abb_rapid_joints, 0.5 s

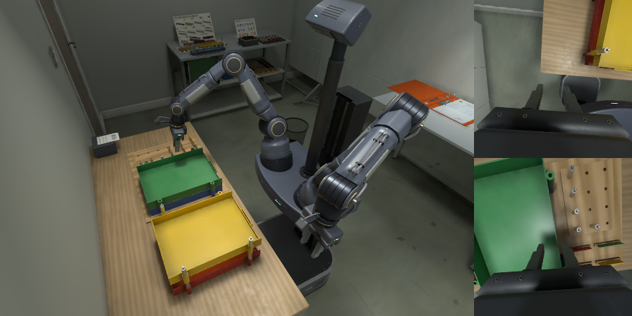R joints 7 25 -20 94 -9 45 -15, 483 -404 156, 17 -1 -99, -9 -100 0, 36. L joints 15 -14 -7 114 -18 66 -18, 302 380 281, 14 0 -99, -1 -100 0, 40. Torso joints 485. Base. Camera 680 663 977, -34 -68 -65, -90 44 0
T_ROB_R: MoveAbsJ [6.8,25.2,-20.0,93.8,-8.9,45.0,-14.7], vmax, fine, tool0;
T_ROB_R: g_MoveTo 35.6;
T_ROB_L: MoveAbsJ [14.8,-13.6,-6.9,113.7,-18.5,65.6,-18.0], vmax, fine, tool0;
T_ROB_L: g_MoveTo 39.8;
Set_torso [485.5];
Set_base [0.0,0.0,0.0];

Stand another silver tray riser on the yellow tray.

T_ROB_R: MoveAbsJ [23.1,36.0,-18.1,77.1,-1.5,47.1,-25.7], vmax, fine, tool0;
Set_base [-0.2,-0.1,0.0];
